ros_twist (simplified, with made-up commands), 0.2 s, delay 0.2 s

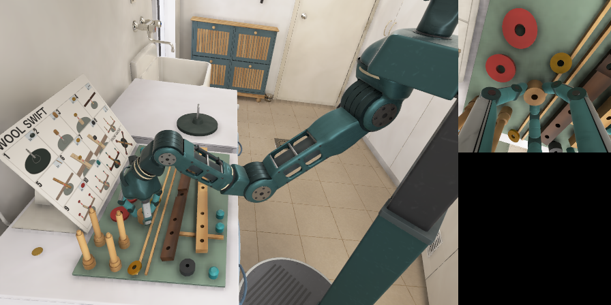R 384 461 34, 0 0 -100, -74 -68 0, 28, tips 0 -22 152, 20 12 152, -19 11 152. Base. Camera -81 687 621, 53 -62 -58, -70 -71 12

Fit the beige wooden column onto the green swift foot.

twist: {linear: {x: 0.003, y: -0.004, z: 0.046}, angular: {x: 0.00, y: 0.00, z: 0.00}}
gripper: {position: 0.012}
thumb: {thumb_x: 0.000, thumb_y: 0.000, thumb_z: 0.000}
index: {index_x: 0.000, index_y: 0.000, index_z: 0.000}
middle: {middle_x: 0.000, middle_y: 0.000, middle_z: 0.000}
cmd_vel: {linear: {x: 0.000, y: 0.000}, angular: {z: 0.00}}
